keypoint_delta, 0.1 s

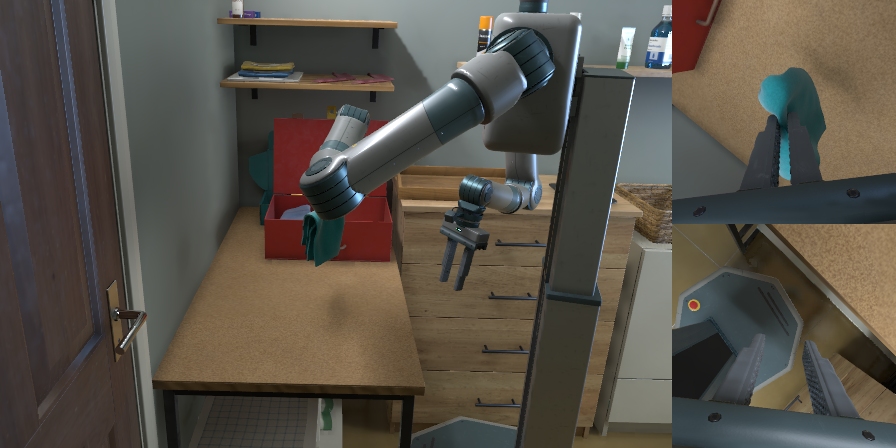R 328 679 1442, -16 99 -4, -55 -6 83, 44. L -10 492 1458, -21 95 23, 66 31 -69, 10. Base. Camera 1548, 1 34 94, 100 -2 0

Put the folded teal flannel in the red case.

R499500502501500499501501499 L499500502497499503504502496 B510494457
